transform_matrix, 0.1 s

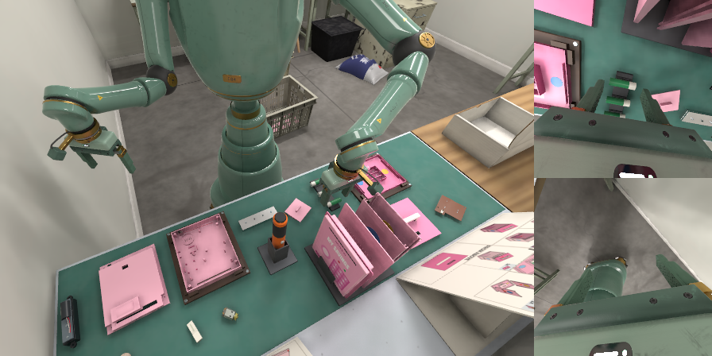R 463 -293 90, 0 0 -100, 0 -100 0, 110. L 437 356 44, -1 0 -100, 57 -82 0, 64. Camera 859 218 637, -61 -9 -79, -15 99 1
right matrix: 1.000 0.000 0.000 0.463 0.000 -1.000 0.000 -0.293 0.000 0.000 -1.000 0.090; gripper: 0.110
left matrix: 0.821 0.571 -0.005 0.437 0.571 -0.821 -0.003 0.356 -0.006 -0.001 -1.000 0.044; gripper: 0.064

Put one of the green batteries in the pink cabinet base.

right matrix: 1.000 -0.001 -0.001 0.463 -0.001 -1.000 0.000 -0.293 -0.001 0.000 -1.000 0.090
left matrix: 0.821 0.571 -0.001 0.438 0.571 -0.821 -0.007 0.357 -0.005 0.005 -1.000 0.032
